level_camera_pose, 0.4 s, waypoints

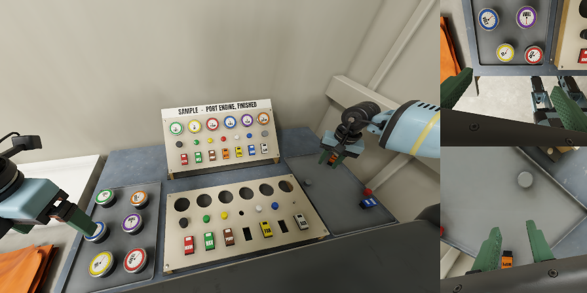R 404 472 406, 0 100 0, -87 0 49, 36. L -295 311 114, 1 100 -1, 100 -1 -4, 110. Base. Head -11 44. Camera 1431, 0 69 72, 100 0 0
R601618351500600500413500549036 L426578279501600499600499496110 B500500500 E500500

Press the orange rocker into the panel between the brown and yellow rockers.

R622622369500600500425500566036
